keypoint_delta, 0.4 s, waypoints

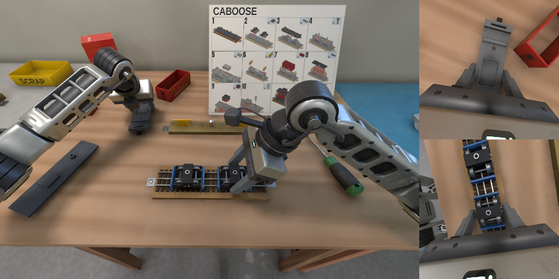R 58 350 209, -42 91 0, 1 0 100, 61. L -227 370 482, -7 89 45, 99 0 15, 58. Base. Head 0 48. Camera 387, 0 74 67, 100 0 0

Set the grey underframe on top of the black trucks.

R511469500 L505443491502499495510499505 B500500500
